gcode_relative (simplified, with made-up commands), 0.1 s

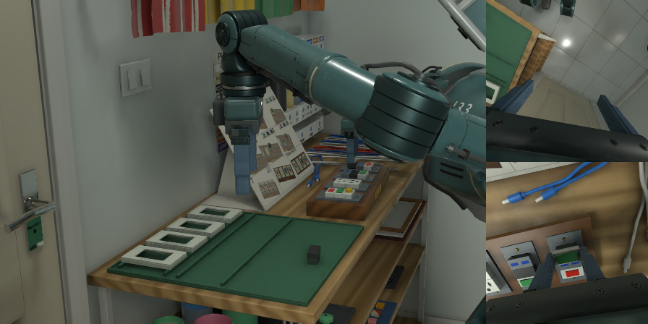R 238 -764 899, -1 0 -100, -26 -96 1, 43. L 462 207 1122, 0 0 -100, 0 100 0, 110. Base. Camera 373 1166 1396, 9 -96 -26, -100 -9 -3

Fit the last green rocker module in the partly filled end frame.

T1 G91 G1 X-0.5 Y0.0 Z-2.0 A0.0 B0.0 C0.0 S33.2
